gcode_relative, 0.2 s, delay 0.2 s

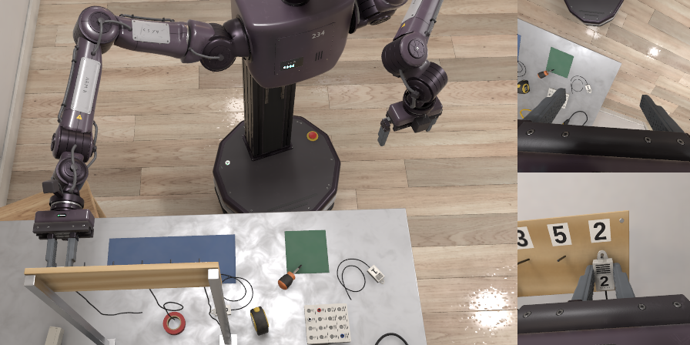R 559 -701 557, 96 -30 0, -30 -96 0, 26. L 467 123 474, 0 0 -100, 0 100 0, 110. Base. Camera 1036 -452 1713, -42 15 -89, 34 94 0

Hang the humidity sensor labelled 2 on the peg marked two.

T1 G91 G1 X0.0 Y0.0 Z0.0 A0.0 B0.0 C0.0 S44.8
